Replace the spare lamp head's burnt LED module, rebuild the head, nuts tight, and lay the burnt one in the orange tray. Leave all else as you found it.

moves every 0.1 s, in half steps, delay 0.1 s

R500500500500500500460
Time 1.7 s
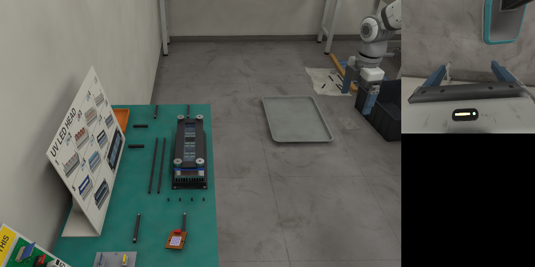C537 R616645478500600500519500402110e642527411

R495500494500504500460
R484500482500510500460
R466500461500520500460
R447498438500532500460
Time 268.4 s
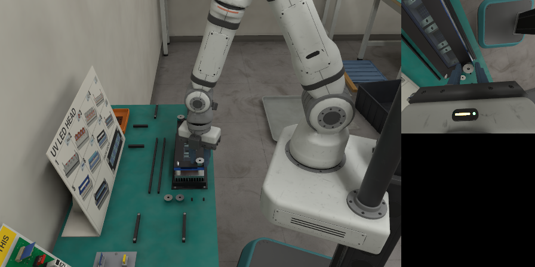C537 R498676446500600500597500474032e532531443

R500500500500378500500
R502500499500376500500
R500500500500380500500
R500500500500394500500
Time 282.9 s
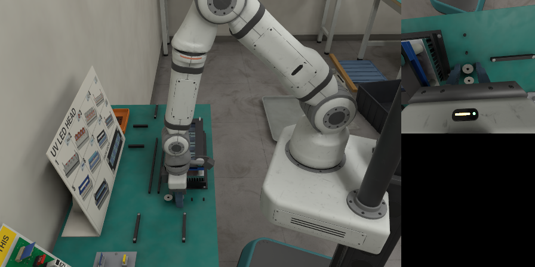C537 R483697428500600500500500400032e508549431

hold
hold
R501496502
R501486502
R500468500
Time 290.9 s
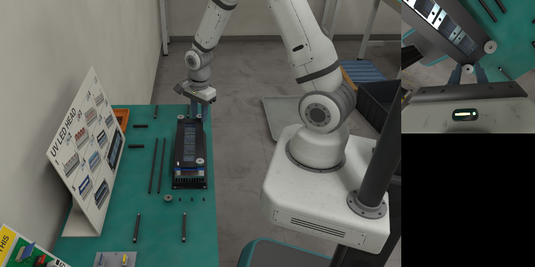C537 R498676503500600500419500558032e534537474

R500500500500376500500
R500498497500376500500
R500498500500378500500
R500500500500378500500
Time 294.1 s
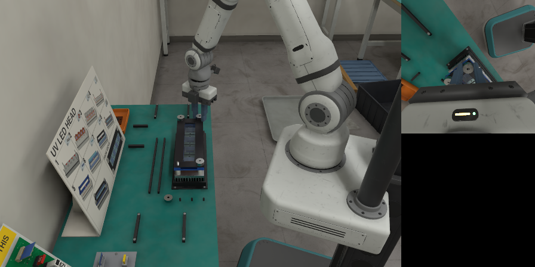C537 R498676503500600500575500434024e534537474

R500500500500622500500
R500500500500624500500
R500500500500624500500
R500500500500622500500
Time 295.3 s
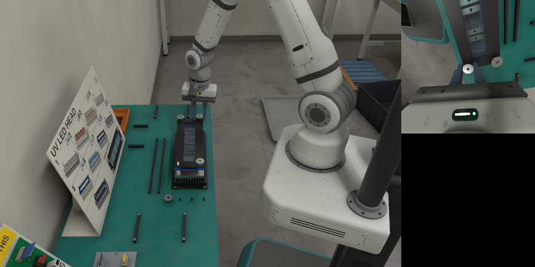C537 R498676503499600500404499526024e534537475

R501500502502622499500
R501500502500620500500
R501500502500608500500
R501500502500586500500
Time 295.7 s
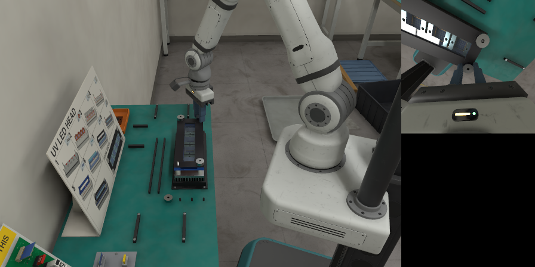C537 R498676503500600500459500591024e534537474

R501500502500550500500
hold
R501500502499504498500
hold
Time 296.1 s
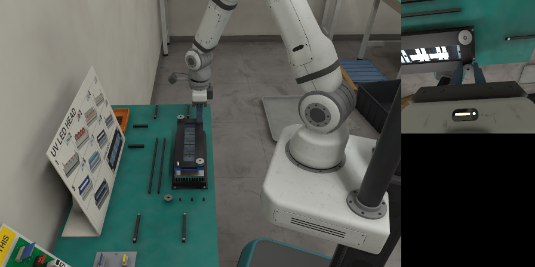C537 R498676503500600500499500600024e534537474

hold
R501500502500482500510
R501500502500460500508
R501500502500424500500
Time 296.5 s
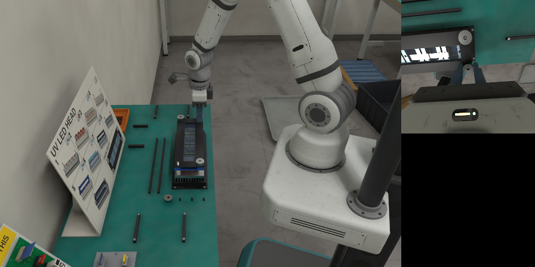C537 R498676503500600500496500600024e534537474

R500500500500394500500
R500500497500380500500
R500500500500378500500
R500500500500378500500
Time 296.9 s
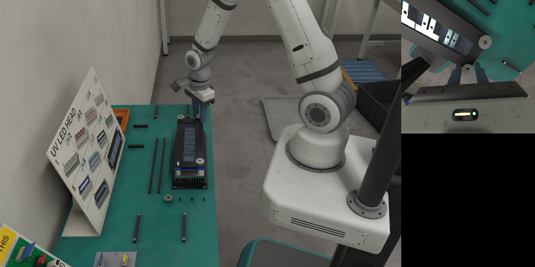C537 R498676503500600500434500575032e534537474

R500500500500378500500
R500500500499376498500
R500500500499376498500
R500500500500378500500
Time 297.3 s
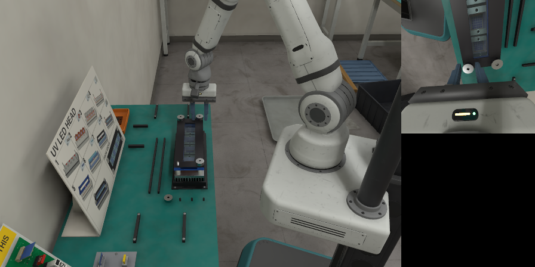C537 R498676503500600500400500495032e534537475

R502500499500378500500
R502498499500378500500
R500500500500378500500
R500500500500378500500
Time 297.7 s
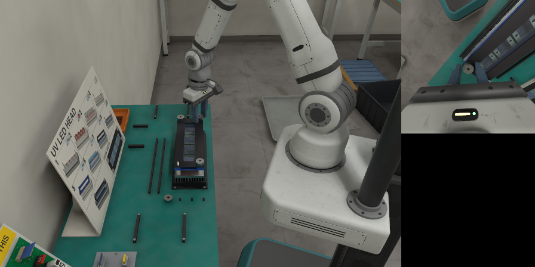C537 R498676503500600500442500419032e534537474

R500500500500376500500
R500498500500376500500
R500500500500378500500
R500500500500378500500
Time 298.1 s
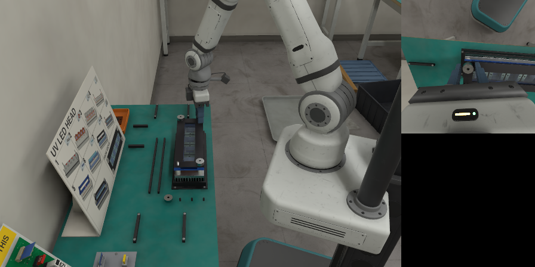C537 R498676503500600500528501404032e534537474

R500500500499378498500
R501498502500378500500
R500500500500376500500
R500500500500376500500
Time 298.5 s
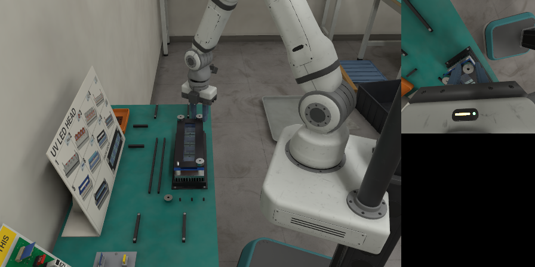C537 R498676503500600500592500461032e534537475

R500500500500380500500
R500500500500394500500
R502500499500414500500
R500500500500450500500
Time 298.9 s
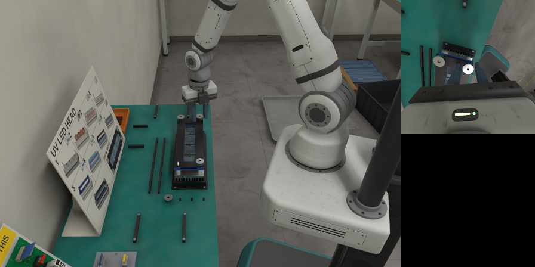C537 R498676503500600500590500544032e534537474

hold
hold
hold
R500498500500516500468
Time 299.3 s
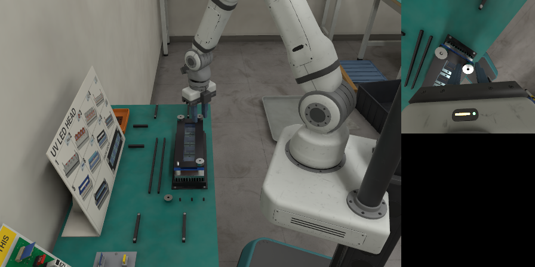C537 R498676503500600501578500563032e534538474

R500498500500538500500
R500500500500574500500
R502500499500604500500
R502500499500620500500
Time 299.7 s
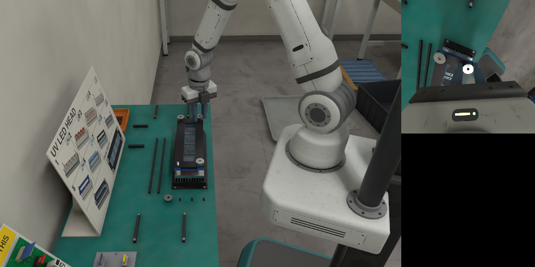C537 R498676503500600500592500538024e534537474

R500500500500622500500
R500500500500622500500
R500500500500624500500
R500500500500624500500
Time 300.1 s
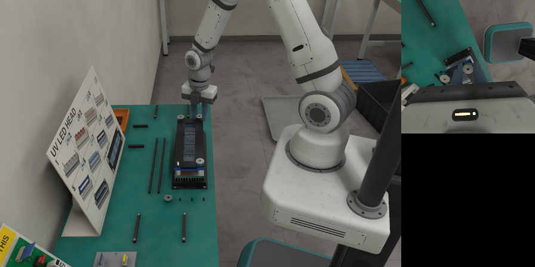C537 R498676503500600500588500453024e534537475

R500500500500622500500
R500500500500622500500
R500500500500624500500
R500500500500624500500
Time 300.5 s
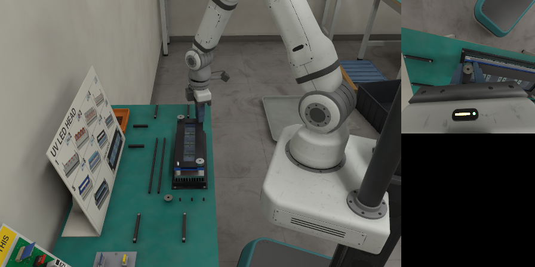C537 R498676503500600500518500402024e534537475

R498500501502622499500
R498500501502622499500
R498500501500622500500
R500500500500622500500
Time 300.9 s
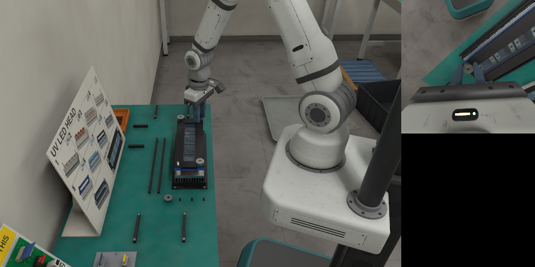C537 R498676503500600500434500425023e534538475

R500500500500624500500
R500500500500624500500
R500500500500622500500
R500500500500622500500
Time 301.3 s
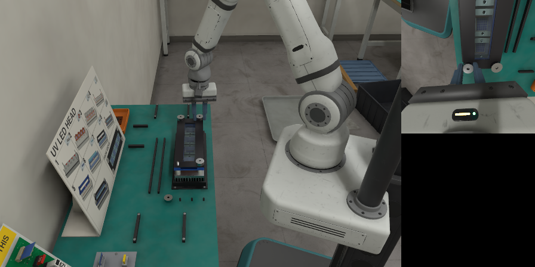C537 R498676503500600500400500493023e534538475

R500500500502622499500
R500500500502624499500
R500500500502620499500
R500500500500606500500
